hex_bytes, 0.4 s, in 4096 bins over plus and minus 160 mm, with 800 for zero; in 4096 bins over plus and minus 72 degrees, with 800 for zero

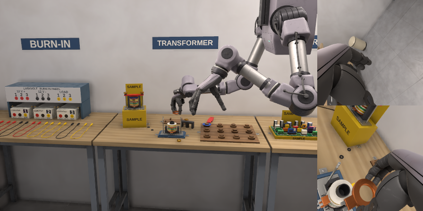R 105 537 1867, 0 100 0, -45 0 89, 49, tips 15 13 125, 23 77 126, 5 76 125, -12 43 55, -28 40 51. L 189 335 1173, 12 95 -30, 98 -16 -12, 96, tips 15 12 123, 26 -105 124, 5 -106 125, -16 -106 122, -40 -102 103. Base. Camera 686, 0 26 97, 100 2 0

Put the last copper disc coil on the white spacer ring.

9658599EB800800800A5B800800800800800800800800800800800800800800800800800800800800800000800800800800800800800800800800800800800800800800800800
